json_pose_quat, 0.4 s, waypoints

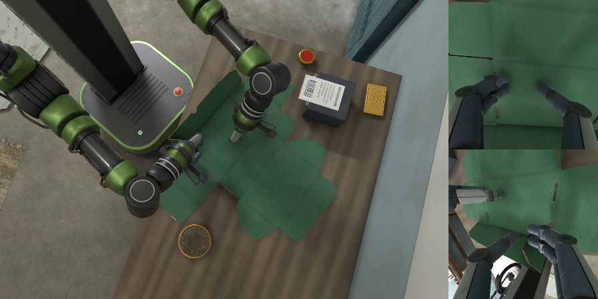R 537 -81 78, -4 49 -87, 9 -87 -49, 13, tips 0 -16 146, 12 15 147, -12 14 147. L 597 58 20, 1 0 -100, 0 -100 0, 46, tips 0 32 145, 12 -31 146, -12 -31 146. Base. Camera 717 -168 929, -14 15 -98, 76 65 -1
{"right": {"position": [0.537, -0.081, 0.078], "rotation": [0.253, -0.966, -0.048, 0.010], "gripper": 0.013, "thumb": [0.000, -0.016, 0.146], "index": [0.012, 0.015, 0.147], "middle": [-0.012, 0.014, 0.147]}, "left": {"position": [0.597, 0.058, 0.020], "rotation": [0.000, -1.000, 0.001, -0.005], "gripper": 0.046, "thumb": [0.000, 0.032, 0.145], "index": [0.012, -0.031, 0.146], "middle": [-0.012, -0.031, 0.146]}, "base": [0.000, 0.000, 0.000]}

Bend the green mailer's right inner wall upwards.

{"right": {"position": [0.532, -0.156, 0.107], "rotation": [0.165, -0.986, -0.015, -0.034], "thumb": [0.000, -0.016, 0.145], "index": [0.012, 0.015, 0.146]}, "left": {"position": [0.593, 0.059, 0.007], "rotation": [0.000, -1.000, 0.001, -0.001], "gripper": 0.050, "thumb": [0.000, 0.035, 0.146], "index": [0.012, -0.032, 0.147], "middle": [-0.012, -0.034, 0.148]}}
